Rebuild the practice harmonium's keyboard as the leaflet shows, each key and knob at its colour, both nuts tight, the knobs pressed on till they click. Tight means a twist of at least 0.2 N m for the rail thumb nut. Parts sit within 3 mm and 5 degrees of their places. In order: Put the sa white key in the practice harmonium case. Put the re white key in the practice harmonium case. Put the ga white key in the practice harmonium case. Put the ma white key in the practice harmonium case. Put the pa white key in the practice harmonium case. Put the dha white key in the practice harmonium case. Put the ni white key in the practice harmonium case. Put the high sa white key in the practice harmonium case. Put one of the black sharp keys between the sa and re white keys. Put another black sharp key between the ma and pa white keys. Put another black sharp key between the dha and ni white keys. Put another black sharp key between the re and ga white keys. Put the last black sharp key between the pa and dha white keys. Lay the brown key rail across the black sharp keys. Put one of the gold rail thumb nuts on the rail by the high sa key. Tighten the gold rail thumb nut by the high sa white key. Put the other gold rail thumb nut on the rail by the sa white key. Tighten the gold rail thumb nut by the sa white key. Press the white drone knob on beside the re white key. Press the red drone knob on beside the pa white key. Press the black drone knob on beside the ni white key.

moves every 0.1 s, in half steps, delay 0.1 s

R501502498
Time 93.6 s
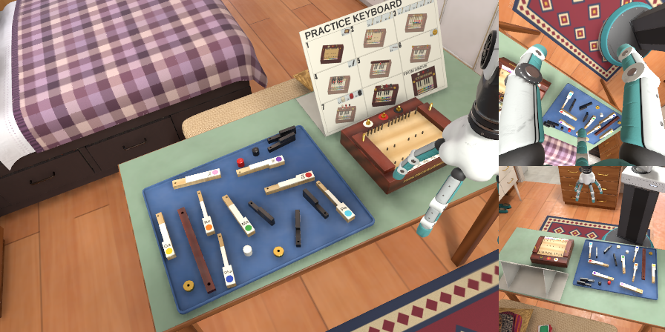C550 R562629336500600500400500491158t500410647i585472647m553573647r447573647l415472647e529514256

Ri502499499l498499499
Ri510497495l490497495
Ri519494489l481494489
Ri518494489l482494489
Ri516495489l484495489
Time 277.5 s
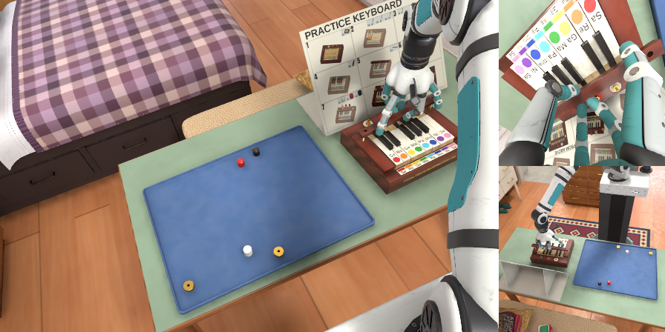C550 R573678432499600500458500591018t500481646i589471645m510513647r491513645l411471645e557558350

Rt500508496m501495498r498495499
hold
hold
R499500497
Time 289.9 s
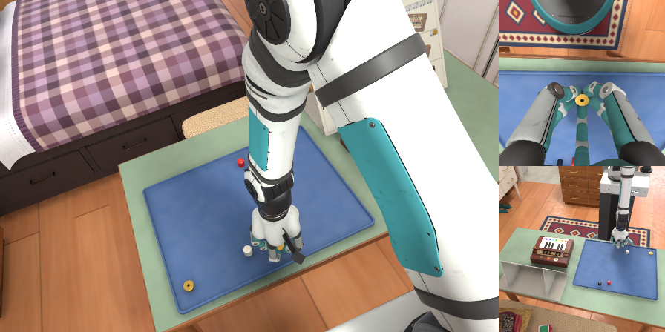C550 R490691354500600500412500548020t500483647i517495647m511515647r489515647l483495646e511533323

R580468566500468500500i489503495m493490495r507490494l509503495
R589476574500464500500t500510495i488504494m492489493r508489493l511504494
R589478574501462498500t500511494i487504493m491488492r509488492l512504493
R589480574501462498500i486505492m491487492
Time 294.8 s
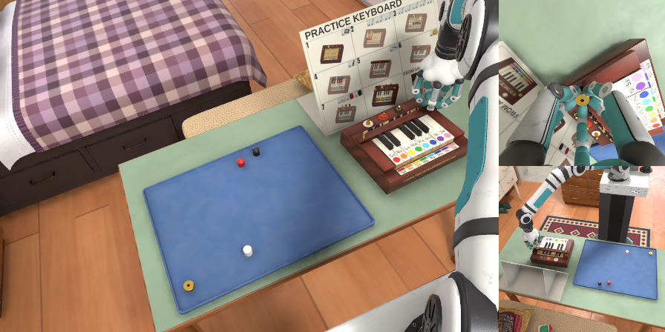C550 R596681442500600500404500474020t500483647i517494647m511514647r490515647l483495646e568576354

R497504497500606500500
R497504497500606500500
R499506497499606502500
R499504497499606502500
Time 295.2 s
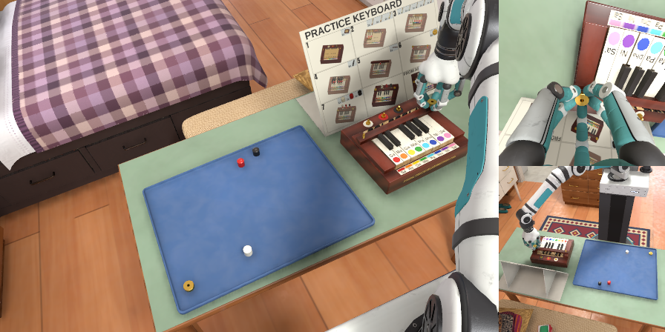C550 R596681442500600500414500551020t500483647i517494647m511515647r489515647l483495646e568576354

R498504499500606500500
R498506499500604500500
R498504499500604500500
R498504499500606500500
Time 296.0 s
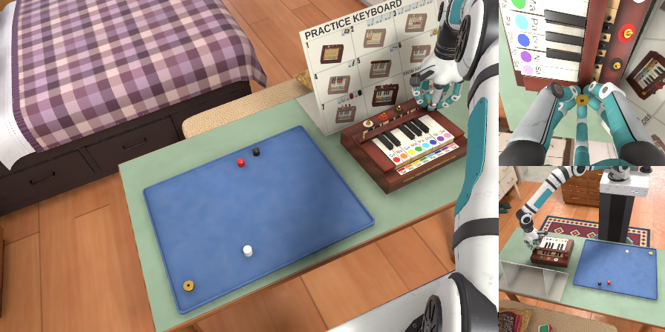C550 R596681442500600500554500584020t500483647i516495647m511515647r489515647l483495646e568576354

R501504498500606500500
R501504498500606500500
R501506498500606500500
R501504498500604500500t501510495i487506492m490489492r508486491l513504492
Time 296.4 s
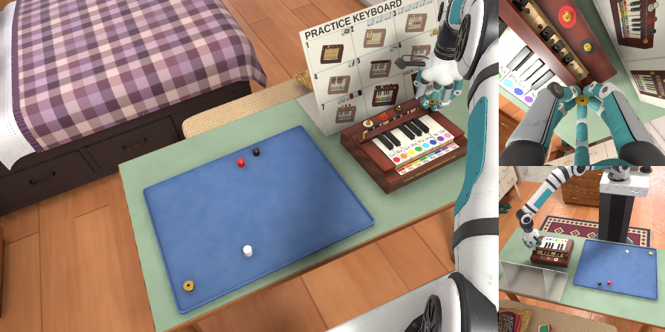C550 R596681442500600500598500520020t500483647i517495647m511515647r489515647l483495646e568576354

R499504497500604500500
R499506497500606500500
R500504496500606500500
R500504496500606500500
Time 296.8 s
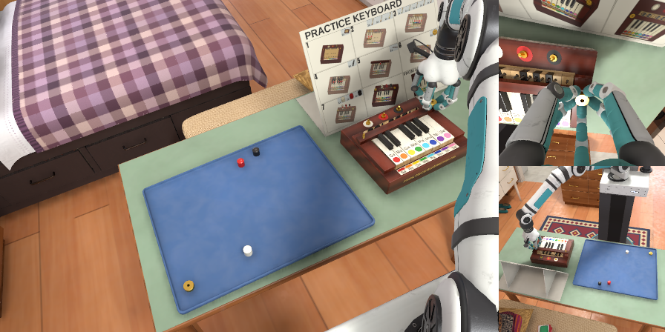C550 R596681442500600500583500444020t500483647i517495647m510515647r489515647l483495646e567576354

R500506496500606500500
R500504496500606500500
R500504496500606500500i487506493r509487491l512505493
R500506496500584500500
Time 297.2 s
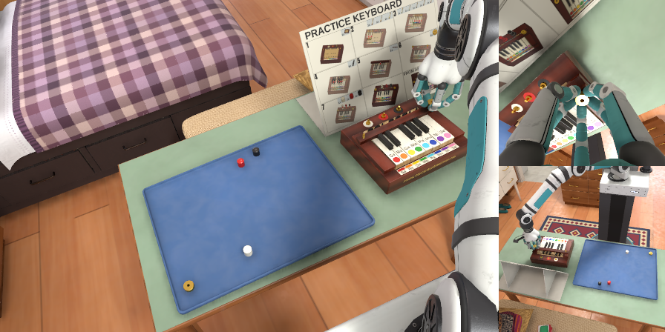C550 R596681442500600500517500401020t500483647i517495647m510515647r489515646l483494646e568576354

R500504496500542500500
hold
R499504497499502502500
hold
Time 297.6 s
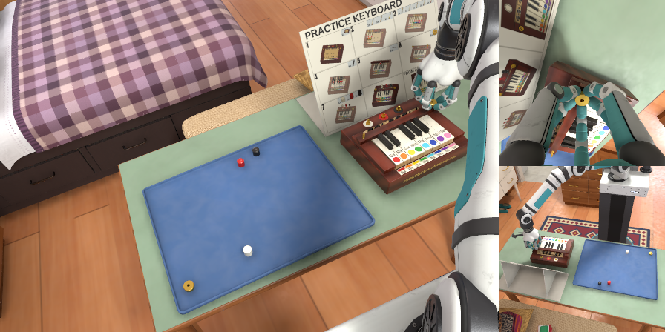C550 R596681442500600500489500401020t500483647i517495647m510515647r489515646l483495646e568576354

hold
R498504495500498500500t500506497i493503496m495493496r506493496l507503496
R498502495500494500500t500501500i499500500m499499500r501499500l501500500
R499502497500486500500t500499500i501500500m500501500r500501500l499500500
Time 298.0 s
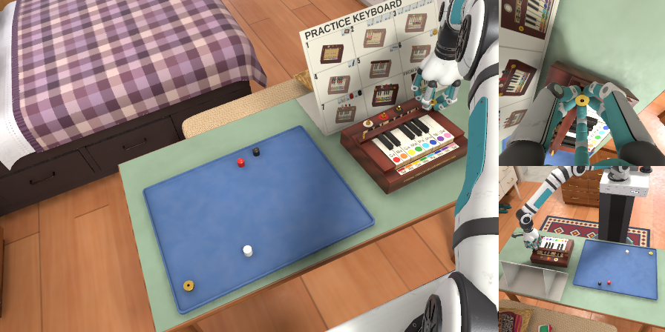C550 R596681442500600501490501401020t500483647i517495647m511515647r489515646l483494646e568576354

R499504497500474500500m500501500r499501500
R500504496500444500500t500499499i501500499m501501499l499500499
R499502497500414500500r499501499
R499500497500402500500t500496500i503498500m503503500r498503500l496499500
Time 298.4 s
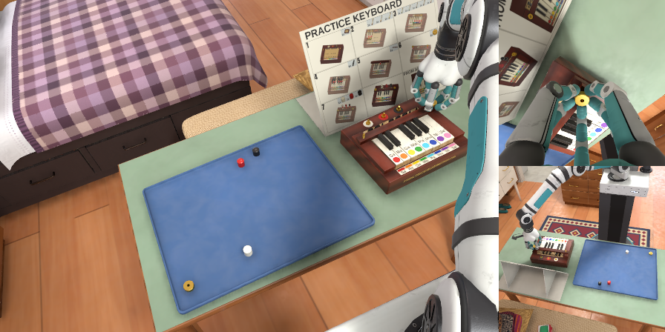C550 R596681442500600500522500403024t500480647i519495647m511517647r488516647l481494646e568576354

R499500497500400500500t500496500i504498500r498503500
R501500498500400500500t500497500r499502500l497499500
R501500498500400500500i501499500m501500500l499500500
R501500498500400500500
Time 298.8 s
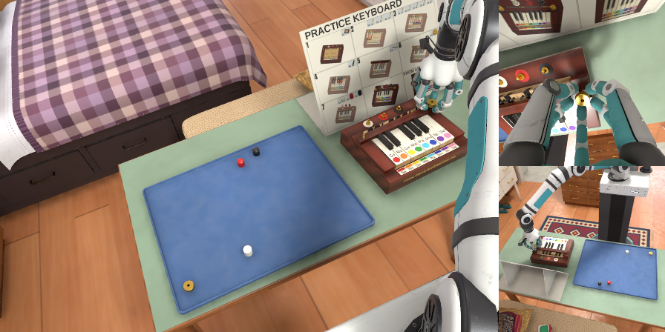C550 R596681442500600500584500445031t500477647i523493647m514519647r486519646l478493646e568576354

R501500498500400500500l500500501
R501500498500398500500
R499502497500398500500
R499502497500400500500
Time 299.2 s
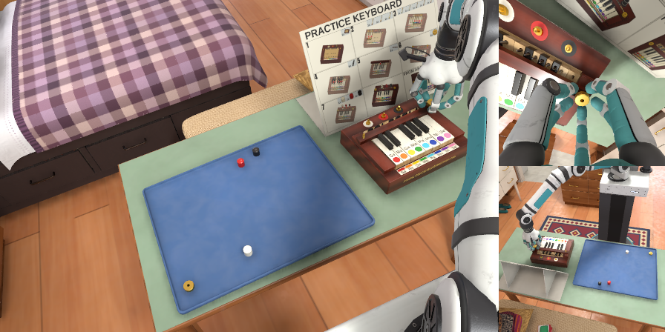C550 R596681442500600500598500520030t500477647i522493647m514519647r487519646l478493647e568576354

R501500498500400500500
R501500498500400500500
R501500498500400500500
R499500497500400500500
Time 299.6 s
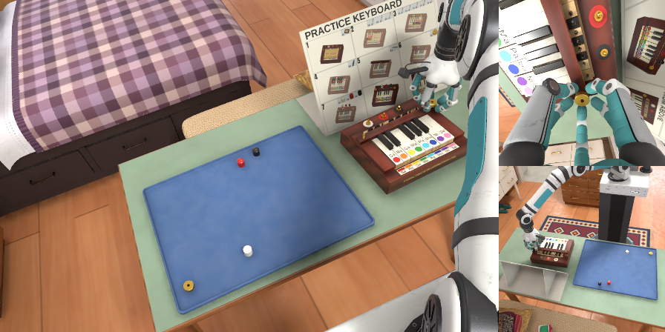C550 R596681442500600500557500582030t500477647i522493647m514519647r487519646l478493647e568576354

R499500497500400500500
R498500499500398500500
R500500500500398500500
R501502498500400500500
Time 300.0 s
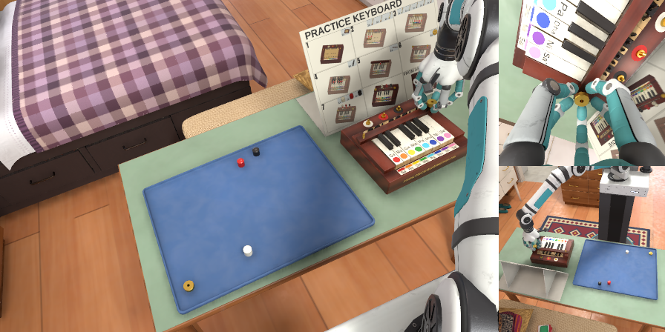C550 R596681442500600500492500600030t500477647i522493647m514519647r487519646l478493647e568576354

R501502498500400500500
R499500497500400500500
R499500497500400500500
R499500497500400500500
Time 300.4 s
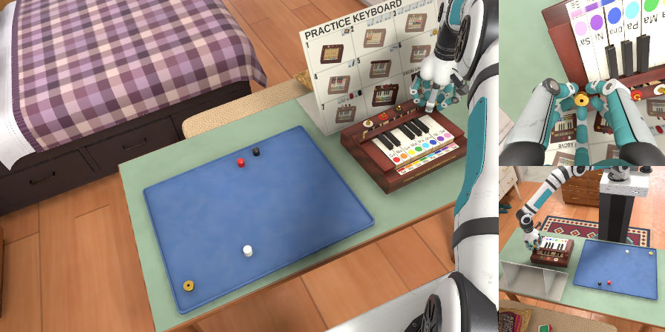C550 R596681442500600500425500566030t500477647i522493647m514519647r487519646l478493647e568576354

R501500498500400500500
R501500498500398500500
R501502498500398500500
R499502497502400501500
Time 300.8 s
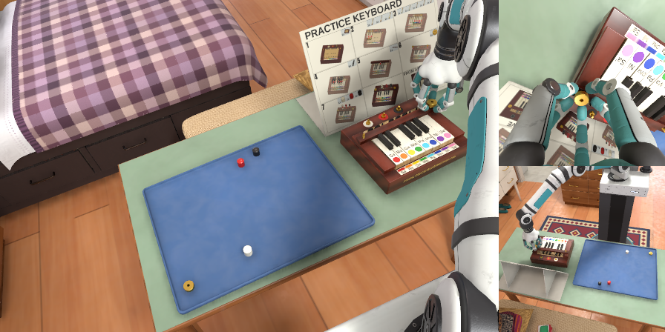C550 R596681442500600500401500485030t500477647i522493647m514519647r487519646l478493647e568576354

R499500497502400501500
R501498498500400500500
R501500498500410500500
R501502498500446500500
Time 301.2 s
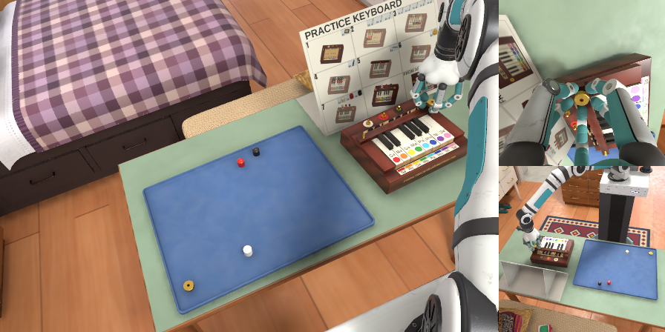C550 R596681442500600500439500421030t500477647i522493647m514519647r487519646l478493647e568576354

hold
hold
Rt500501500i499500500m499499500l501500500
R501500498500504500500t500505500i496501500m497496500r502498501l504501500
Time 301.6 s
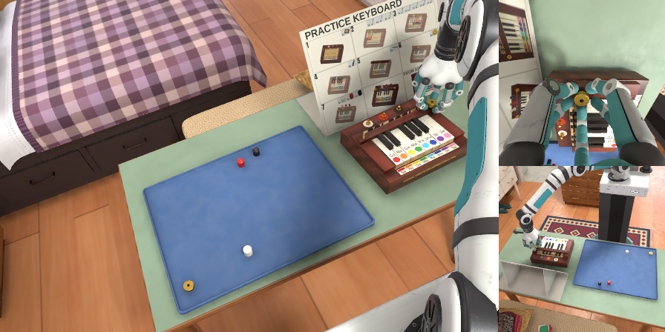C550 R596681442500600500452500412030t500477647i522493647m514519647r487519646l478493647e568576354

R501498498500510500500t500506500i495502500m496496500r502497501l505502500
R501498498500518500500t500506500i495502500m496495500r503496501l505502500
R501500498500528500500t500501500i494502500m496495500r503495500l506502500
R499502497500558500500t500500499i494502499m499499499r504494499l501500499
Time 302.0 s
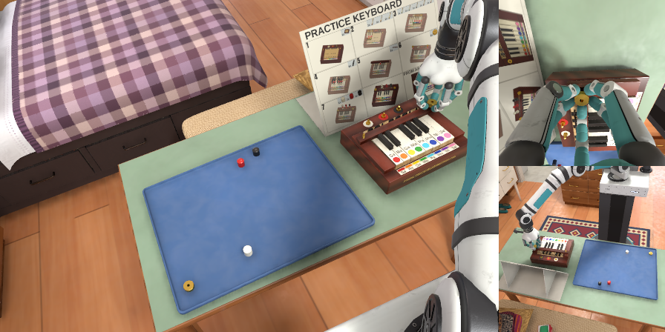C550 R596681442500600500443499418023t500481648i518494647m511516648r488516648l481494648e568577354

R499502497501586498500t500505497i495502497m496495497r503495497l506501497
R501502498501598498500t500510496i491504494m493491494r506492494l511503494
R500502500500600500500t500513494i487505491m490488491r509488491l516504491
R501500498502600501500m490488491
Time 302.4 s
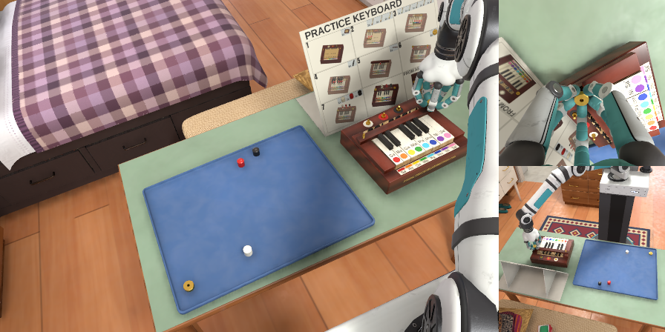C550 R596681442500600500405500469020t500482647i517494647m511515647r489515647l482495647e568577354

R499500497502600501500i486505492r508487492
R499500497500600500500i487505493
R500500500500600500500
R500500500500600500500
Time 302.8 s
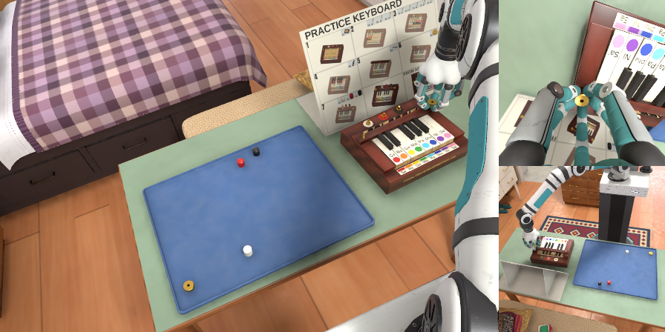C550 R596681442500600500410500544020t500483647i516494646m511514647r489515647l483495647e568576354

R501500498500600500500
R501500498500600500500
R500500500500600500500
R500500500500600500500
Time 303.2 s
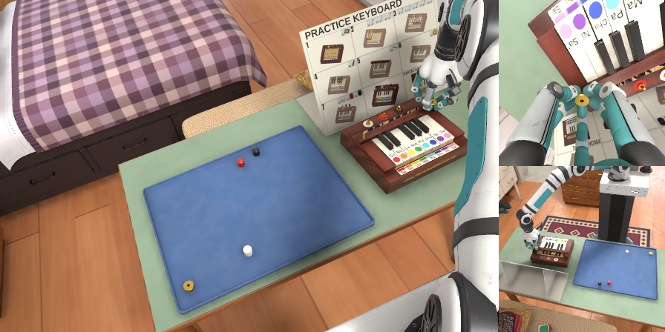C550 R596681442500600500466500594020t500483647i517494647m511514647r489515647l483495647e568576354

R501500498502602501500
R501500498502602501500
R501500498500600500500
R501500498500600500500
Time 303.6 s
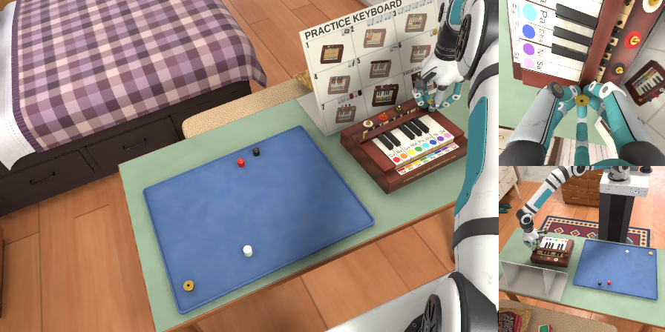C550 R596681442500600500541500591020t500483647i517494647m511514647r489515647l483495647e568576354

R501500498500600500500
R501500498500600500500
R501500498500600500500
R501500498500600500500
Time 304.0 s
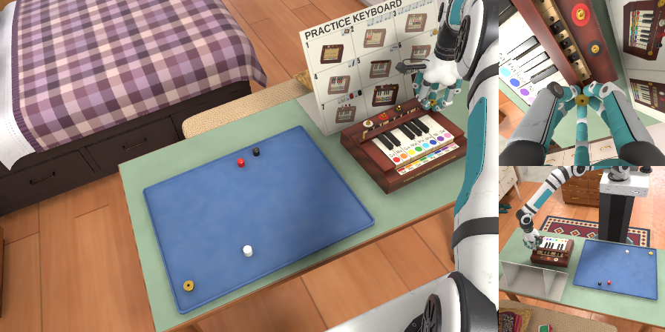C550 R596681442500600500593500537020t500483647i517494647m511514647r489515647l483495647e568576354

R501500498500600500500
R501500498501600498500
R501500498501600498500i487506492m489489492l514503492
R501500498500600500500
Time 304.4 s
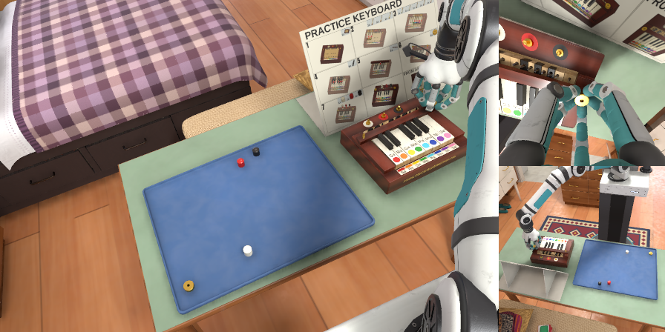C550 R596681442500600500592500462020t500483647i517494646m511514647r489515647l483495647e568576354

R501500496500600500500
R501500496500600500500
R499500497500600500500
R499500497500602500500
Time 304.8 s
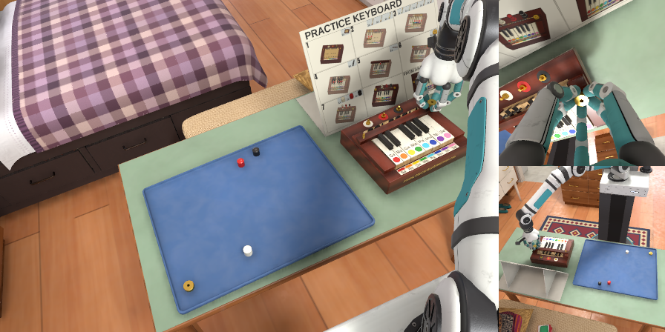C550 R596681442500600500549500413020t500483647i516495646m510515647r489515647l483494647e568577354

R499500497501592498500
R499500497501554498500
Ri487505493r510488492
hold
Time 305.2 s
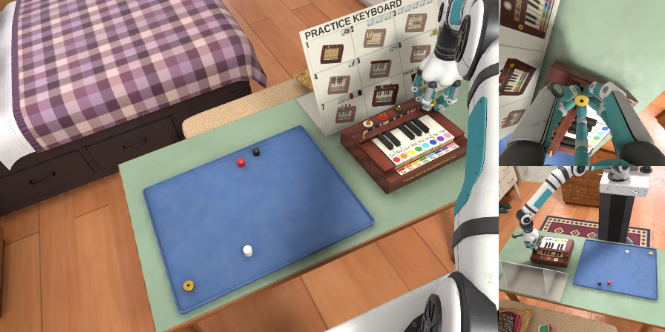C550 R596682442500600500488500401020t500483647i516495646m510515647r489515647l483494647e568576354

hold
R499500497500496500500t500507497i491503495m493492495r507492495l510503495
R499500497500492500500t500502499i497501499m498497499r502497499l503501499
R499500497500486500500t500499500i501500500m500501500r500501500l499500500
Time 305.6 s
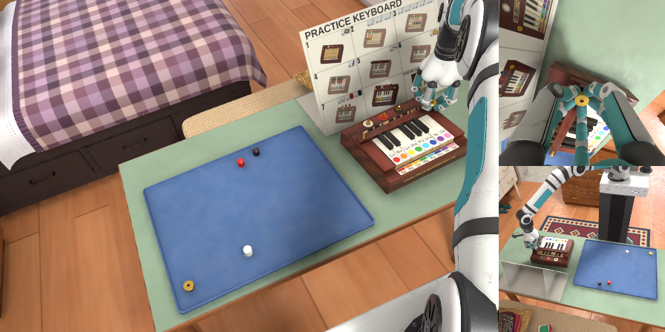C550 R596681442500600500490500401020t500483647i517495646m510515647r489515647l483494647e568576354

R499500497500476500500
R501502498500446500500t500499499m500501499r500501499l499500499
R501502498500414500500i500499499m501501499r500501499
R501500498500402500500t500497500i503498500m503502500r498503500l497499500
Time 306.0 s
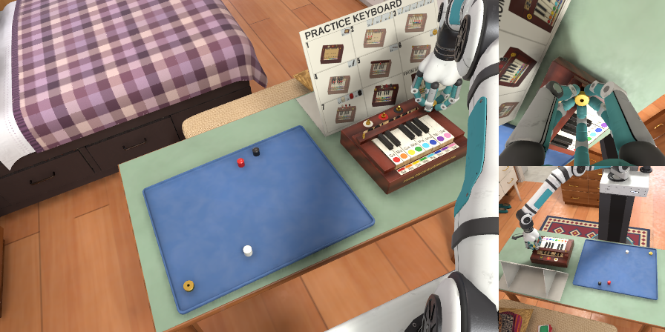C550 R596681442500600500513500401023t500481647i519495647m511517647r488516647l481494647e568576354

R499500497500400500500t500496500i504498499m503503500r497504500l495499500
R499500497500398500500m502502500r498503500l496499500
R501500498500398500500i502499500r499501500l499500500
R501500498500400500500
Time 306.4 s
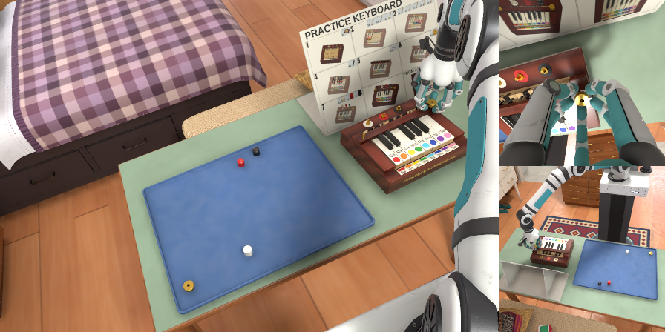C550 R596682442500600500584500446031t500477647i522493646m514519647r486519647l477493647e568576354

R501500498500400500500
R501500498500400500500r501499500
R501500498500400500500
R499500497500400500500
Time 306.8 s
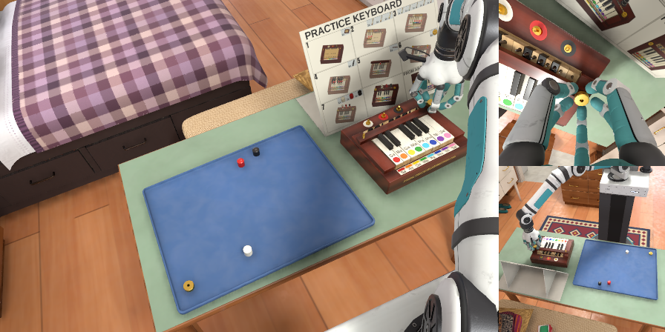C550 R596681442500600500598500519031t500477647i522493646m514519647r486519647l478493647e568576354

R499500497500400500500
R501500498500398500500
R501500498500398500500
R501502498500400500500
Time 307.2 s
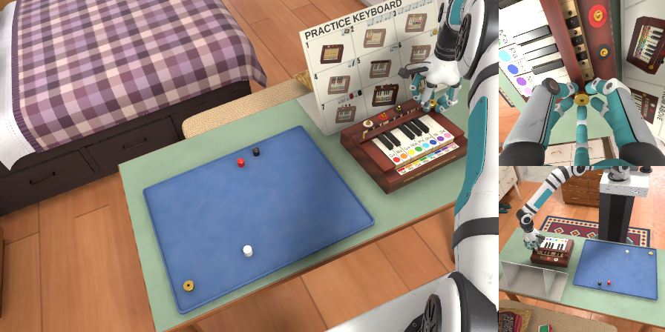C550 R596681442500600500556500583030t500477647i522493646m514519647r487519647l478493647e568576354

R499502497500400500500
R499500497500400500500
R501500498500400500500
R501500498500400500500
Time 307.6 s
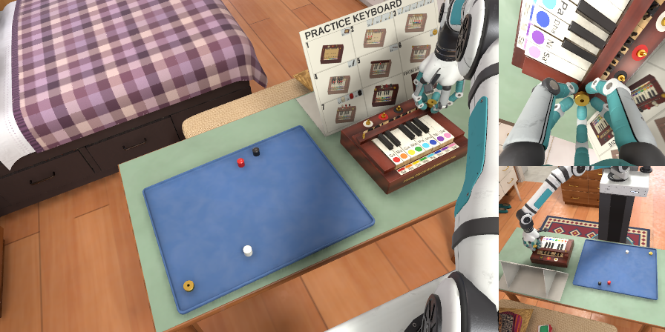C550 R596681442500600500483500599030t500477647i522493646m514519647r487519647l478493647e568576354

R499500497500400500500
R498500499501398498500
R500500500501398498500
R501500498500400500500
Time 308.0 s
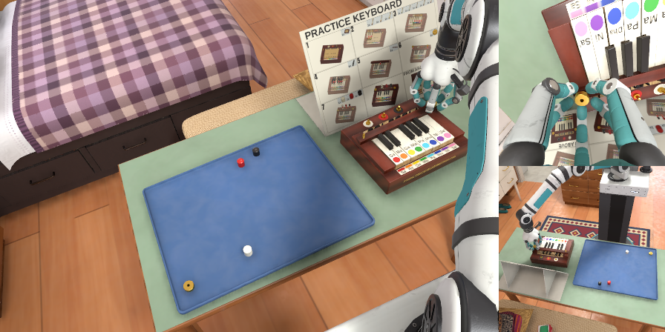C550 R596681442500600500419500558030t500477647i522493646m514519647r487519647l478493647e568576354

R500502496500400500500
R499502497500400500500
R500500500500400500500
R501500498500400500500
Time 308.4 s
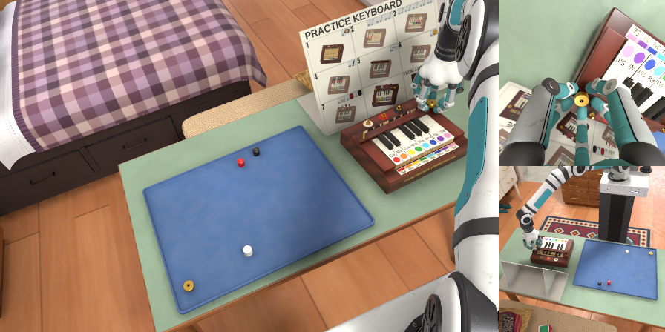C550 R596681442500600500401500485030t500477647i522493646m514519647r487519647l478493647e568577354

R499500497500400500500
R499500497500400500500
R501500498500408500500
R501500498502446501500
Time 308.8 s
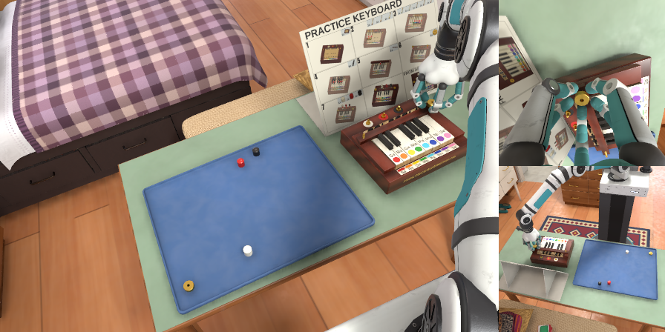C550 R596681442500600499439499421030t500477647i522493646m514519647r487519647l478493647e568577354

R501500498502484501500
hold
R499502497500500500500
Rt500503500i498501500m499498500r501498500l502501500
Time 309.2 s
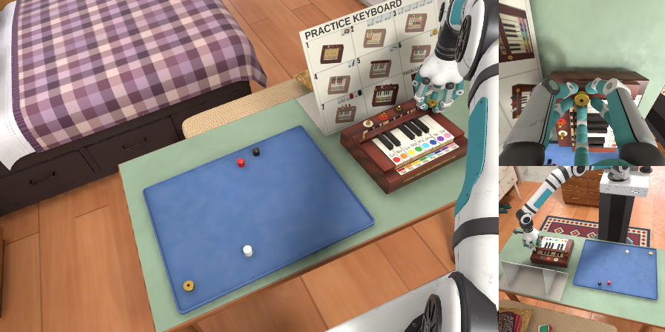C550 R596681442500600500452500413030t500477647i522493646m514519647r487519647l478493647e568576354

R499500497500504500500t500505500i496502500m497496500r503495500l505501500
R500498500500510500500t500505500i496502500
R500500500500518500500t500505500i495501500m497496500r504495500l505502500
R499502497500532500500t500506500i495501500r501499500l505502500
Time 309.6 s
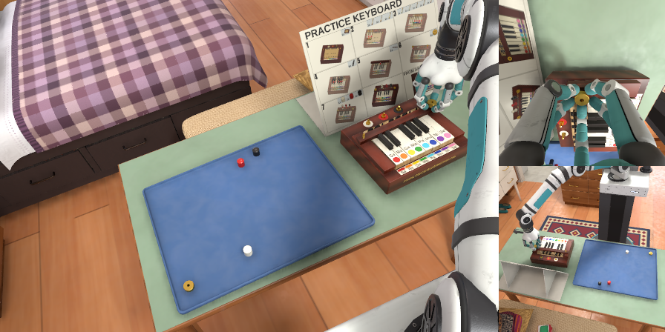C550 R596681442500600500447500415023t500481647i519494647m512516647r489516647l482494647e568577354

R499500497501560498500t500502499i498500499m498498499r502497498l502501499
R501502498500588500500t500505497i494503496m495494496r505492495l507502496
R499502497500598500500t500509494i489505493m492489493r508488492l512503493
R499502497500600500500t500511494i486506492m491488492r509487492l514503492
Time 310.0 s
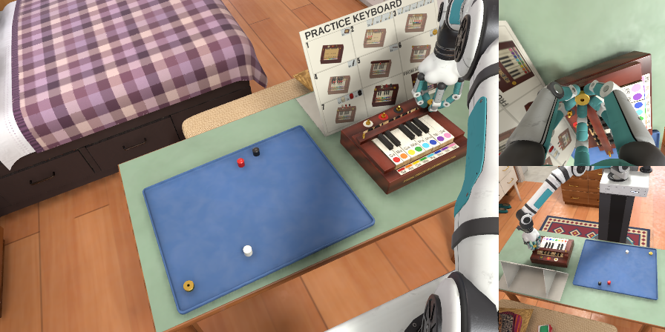C550 R596681442500600500412500453021t500482647i518494646m511515647r490515647l483495647e568576354

R499500497500600500500i487505493
R501500498500600500500r508488493
R499500497500600500500
R499500497500600500500l512504493
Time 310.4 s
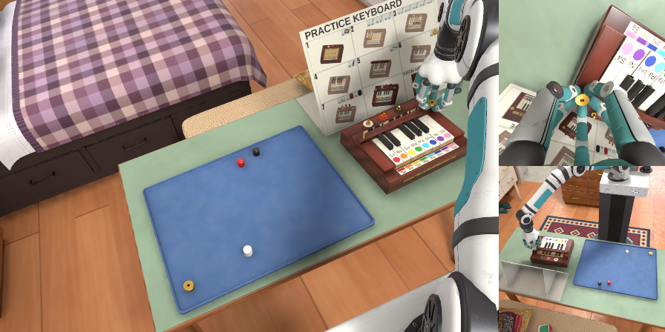C550 R596682442500600500404500527019t500482647i518494646m511515647r490514647l484494646e568576354

R499500497500600500500
R499500497500602500500
R499500497500602500500
R499500497500600500500
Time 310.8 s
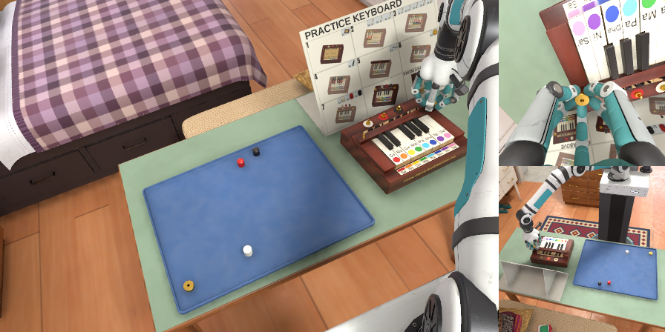C550 R596682442500600500450500587019t500482647i518494646m511515647r490514647l484495646e568577354

R499500497502600501500
R499500497502600501500
R498500499500600500500
R498500499500600500500r508488492l513503493
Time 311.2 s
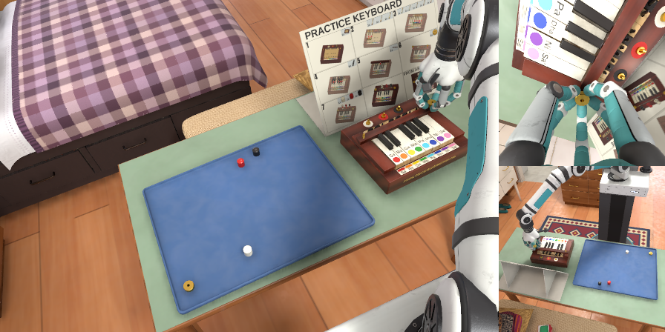C550 R596682442500600500525500597019t500482647i518494646m511515647r490514647l484495646e568576354

R498500499500600500500
R498500499500600500500
R498500499502600501500
R500500500502600501500
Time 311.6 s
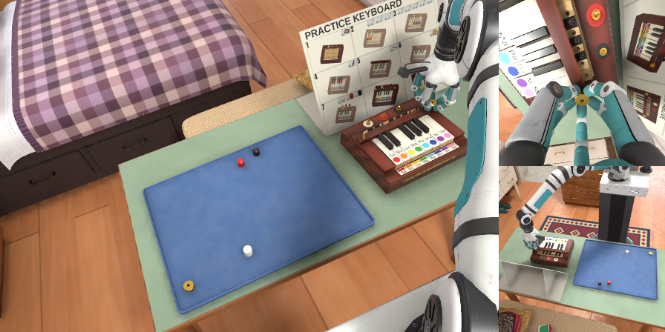C550 R596682442500600500585500553019t500482647i517494646m510515646r489514647l484494646e568576354

R500500500500600500500
R500500500500600500500
R500500500502600501500
R500500500502600501500
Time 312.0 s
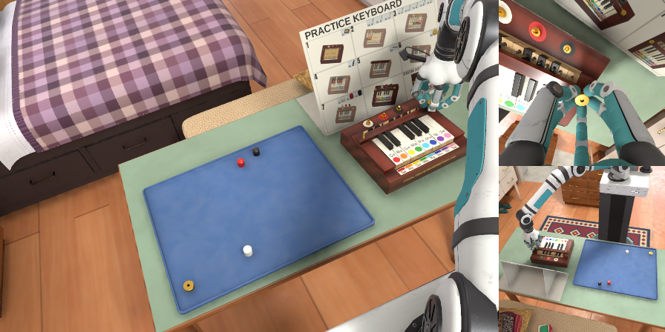C550 R596682442500600500598500479019t500482647i517495646m510515646r489514647l484494646e568577354

R500500500500600500500
R500500500501602498500
R501500498501602498500
R501500498500600500500
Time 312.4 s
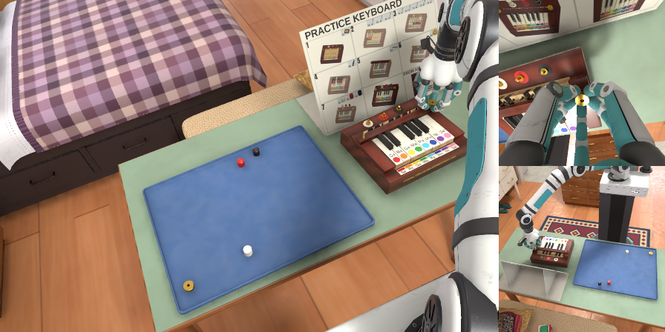C550 R596682442500600500555500416019t500482647i518495646m510515647r489514647l484494646e568576354

R501500498500600500500
R501500498500588500500
R501500498500548500500
R501500498500514500500
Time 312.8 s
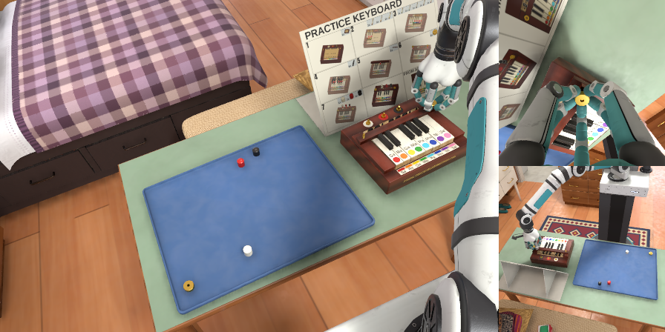C550 R596682442500600500490500400019t500482647i518495646m510515647r489514647l484494646e568577354

hold
hold
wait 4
R501500498501498498500t500507497i492503496m495492496r506493496l509502496
R501500498501494498500t500502499i498501499m499498499r501498499l502501499
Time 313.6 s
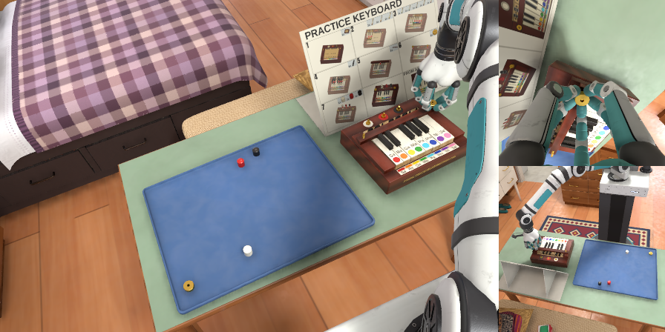C550 R596682442500600500489500401019t500482647i518495646m510515647r489514647l484494646e568577354

R501500498500486500500t500499500i501500500m501500500r500501500l499500500
R501500498500474500500m501500500
R501500498500444500500t500499500i501499500m501500500r500501500
R501500498500416500500m501501499r500501499l499500499
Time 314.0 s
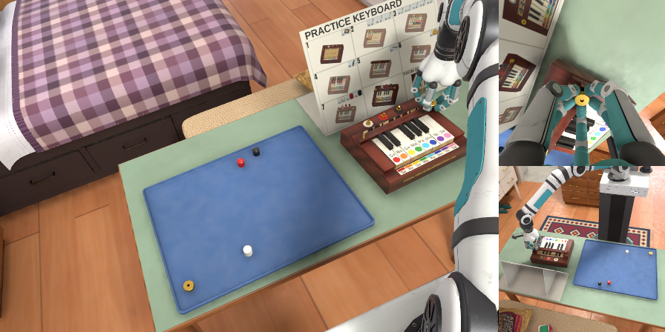C550 R596682442500600500506500400023t500481647i519494646m511516647r488515647l482494647e568577354

R501502498500402500500t500496500i503499500m502503499r499503499l497499499
R501502498500400500500r498503499l497499499
R501500498500400500500i501500500l497499500
R499500497499398502500
